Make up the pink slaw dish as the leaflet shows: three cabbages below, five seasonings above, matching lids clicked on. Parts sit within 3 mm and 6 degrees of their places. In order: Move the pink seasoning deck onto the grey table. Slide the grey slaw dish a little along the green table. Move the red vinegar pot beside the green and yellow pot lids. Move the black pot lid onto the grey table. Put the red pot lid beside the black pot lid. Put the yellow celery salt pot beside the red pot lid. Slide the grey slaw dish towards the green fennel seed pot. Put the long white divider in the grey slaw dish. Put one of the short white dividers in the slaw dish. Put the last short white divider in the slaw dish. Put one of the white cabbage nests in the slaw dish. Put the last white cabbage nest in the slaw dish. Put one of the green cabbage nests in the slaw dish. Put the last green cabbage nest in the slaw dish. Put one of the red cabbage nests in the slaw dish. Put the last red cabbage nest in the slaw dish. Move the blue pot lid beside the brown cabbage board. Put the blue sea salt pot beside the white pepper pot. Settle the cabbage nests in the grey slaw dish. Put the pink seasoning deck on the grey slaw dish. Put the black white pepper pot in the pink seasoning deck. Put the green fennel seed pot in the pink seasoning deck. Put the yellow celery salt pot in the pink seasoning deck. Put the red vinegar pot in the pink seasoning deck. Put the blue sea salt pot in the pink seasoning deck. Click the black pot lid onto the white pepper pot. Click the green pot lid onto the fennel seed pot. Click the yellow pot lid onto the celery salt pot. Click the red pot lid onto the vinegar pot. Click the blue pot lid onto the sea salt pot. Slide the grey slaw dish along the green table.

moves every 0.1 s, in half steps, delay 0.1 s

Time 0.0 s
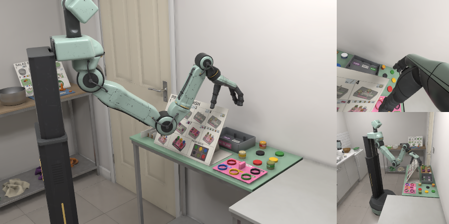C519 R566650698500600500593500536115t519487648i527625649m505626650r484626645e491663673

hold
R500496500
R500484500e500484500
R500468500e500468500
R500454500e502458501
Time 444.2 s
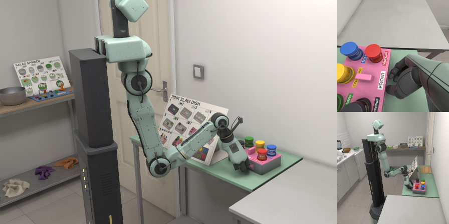C519 R582716666520580556538547420021t521536649i530575650m508576650r487548579e482699638

R541498535
R541500535
R541500535
R540500534t500499501
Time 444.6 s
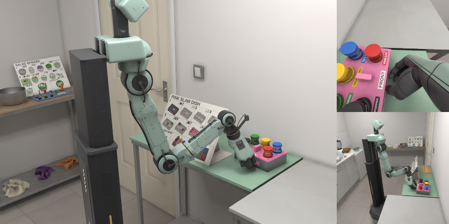C519 R591715674520581556537547420021t521536648i530576650m508576650r487548579e491697642

R536500532i501500499
R532500531t499499501
R528498526
R522498520
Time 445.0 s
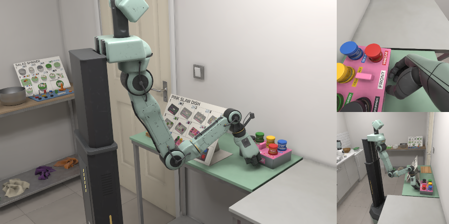C519 R599716680520581556537547420022t520536649i531577650m508576650r487548579e498694645

R517498514
R515500510t499501500
R512500508i500499500
R507498505
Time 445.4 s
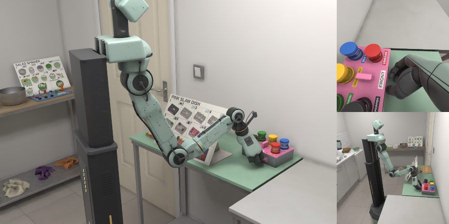C519 R602715683520580556538547420022t520536649i531577650m508576650r487548579e502692647

R498494492
R494490477501498498500
R498492467501490496500
R508494464498480492500
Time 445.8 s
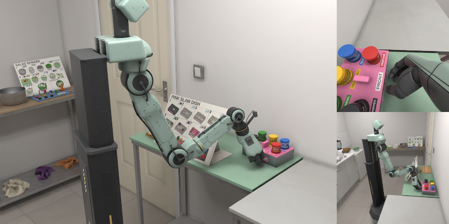C519 R602714680520580557539546421021t519536649i531576650m508576650r487548579e502693647

R518496464495474489500
R523498467495470487500
R525498466496468485500
R525498466496468485500
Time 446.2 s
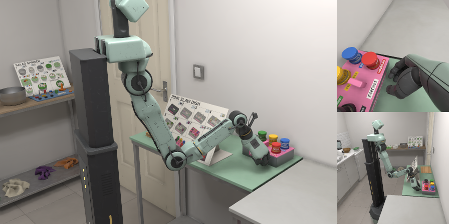C519 R606713673514580558559540430021t519536649i531576650m508576650r487548579e500694642

R525498466496470485500
R525498466497470486500
R525498466497468486500
R527498465497468483500
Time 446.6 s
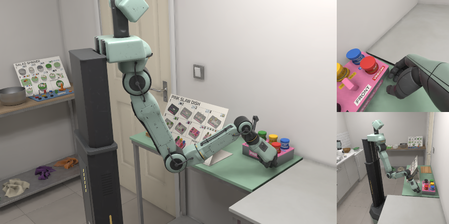C519 R611713665508581558579531446021t519536649i531576650m508576650r487548579e501694638

R524500465497468483500
R524498468496468485500
R526498469496468485500
R528498470496468485500
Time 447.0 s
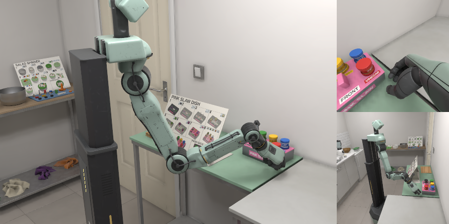C519 R617712658503582557593519468021t519536649i531576650m508576650r487548579e504693633

R527500478497470486500
R531500487497470486500
R532504500496468485500
R535504509496468485500
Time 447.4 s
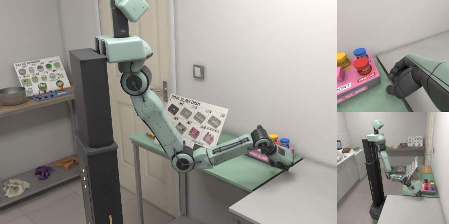C519 R623713653498583555599508492021t519536649i531576650m508576650r487548579e511689629

R535506519496470485500
R538506529496470485500
R541508540496468485500
R542510545496468485500
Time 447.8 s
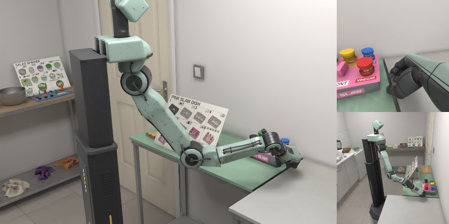C519 R632714658494586551598497517021t519536649i531576650m508576650r487548579e520684628

R539512549496468485500
R540510547496470485500
R533506540496474488500
R526504530498482492500
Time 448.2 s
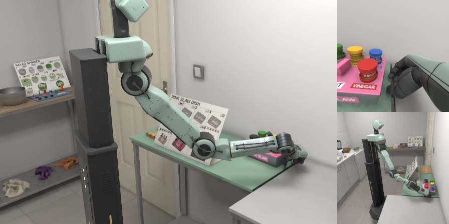C519 R641717669491588546589487543021t519536649i531576650m508576650r487548579e536671630

R513504516499490494500
R504502505
hold
hold
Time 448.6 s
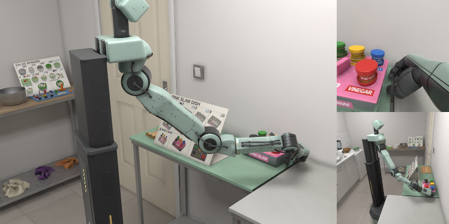C519 R643717671491589545587485547021t519536649i531576650m508576650r487548579e539668630

R499500502
hold
hold
hold
R498500503
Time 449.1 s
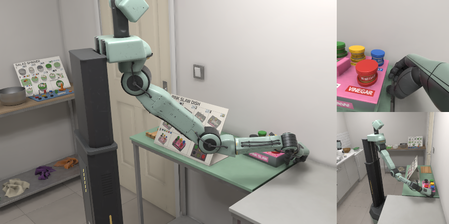C519 R643717671491589545587485547021t519536649i531576650m508576650r487548579e539668631

R495500504501502498500
R494500505
R494498508500502500500
R494498508
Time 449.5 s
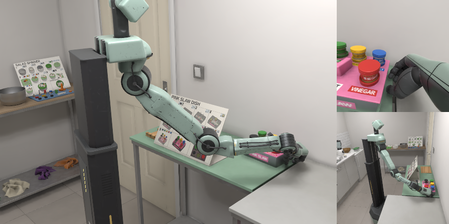C519 R642717672492589545587484546021t519536649i531576650m508576650r487548579e537670631

R493500507
R493500507502502501500
R492500512502500501500
R488500514
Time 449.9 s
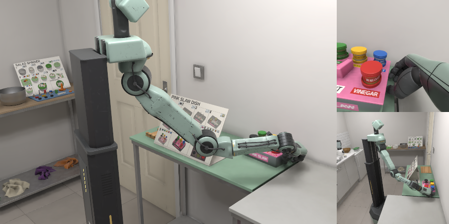C519 R642717673492589546588485545021t519536649i531576650m508576650r487548579e536672632

R487500515
R486500517
R482500519i500499501
R477500523
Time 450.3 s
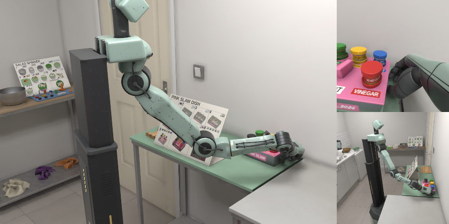C519 R639717677492589546588484545021t519536649i531577650m508576650r487548579e533675633

R475502526
R470502533
R468502536t501499500i501499499
R464502538
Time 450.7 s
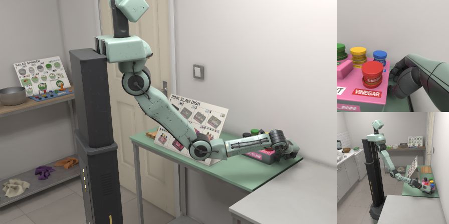C519 R634717682493589546588484545021t519537649i530577651m508576650r487548579e529678635

R462502542i501498499
R461500543
R459500545
R458500547
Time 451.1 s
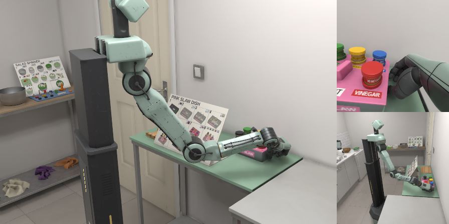C519 R626717690492589546588484545021t519536649i531576650m508576650r487548579e522683638

R457502546t502500500
R457502545
R459500545
R463500543
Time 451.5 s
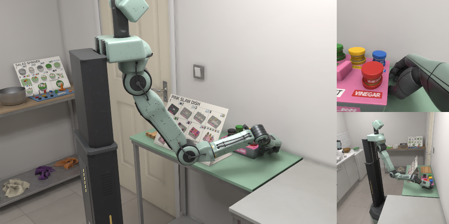C519 R618717700492589546588484545021t519536649i531576650m508576650r487548579e515687642

R466500540t503500500i499499500
R469502535i499500500
R472500530
R476500525
